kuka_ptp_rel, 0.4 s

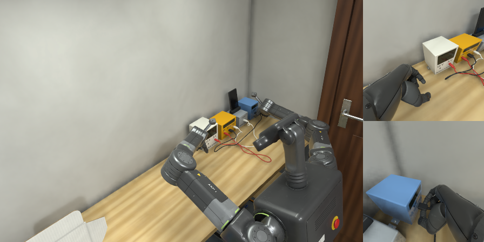R joints 83 64 -65 59 39 -58 105, 651 -670 28, 59 -1 -81, 3 -100 3, 4, tips 16 33 106, 18 58 108, 7 45 63, -10 43 56, -22 42 51. L joints 126 5 -116 77 96 -37 79, 601 -137 95, -11 -45 -89, -99 14 5, 15, tips 15 -26 125, 15 -68 126, 6 -43 74, -10 -41 66, -22 -39 60. Torso joints 161. Base. Camera -257 757 1012, 64 -57 -52, -70 -71 -7

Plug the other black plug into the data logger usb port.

R: PTP_REL {A1 1.59, A2 -2.14, A3 0.51, A4 -3.72, A5 1.73, A6 -1.75, A7 -3.14}
R: GRIP(0.0)
R: SET_thumb({thumb_x 0.3, thumb_y 1.2, thumb_z -0.7})
R: SET_index({index_x -0.1, index_y 0.8, index_z 1.3})
L: PTP_REL {A1 0.06, A2 -0.03, A3 -0.02, A4 0.06, A5 -0.04, A6 -0.01, A7 0.11}
L: GRIP(14.9)
SET_base({forward 0.0, left 0.0, turn_left 0.05})
